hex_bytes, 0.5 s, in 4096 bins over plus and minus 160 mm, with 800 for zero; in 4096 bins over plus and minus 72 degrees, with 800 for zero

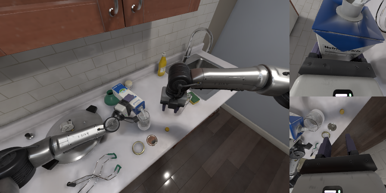R 114 407 274, 0 100 -1, 98 0 -20, 42. L -80 497 378, 50 1 87, 3 100 -4, 67. Base. Head -15 50. Camera 665, 0 77 64, 100 0 0

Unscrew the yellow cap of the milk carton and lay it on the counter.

8008008008008008008E28067FD7FC80780081350E800800800800800
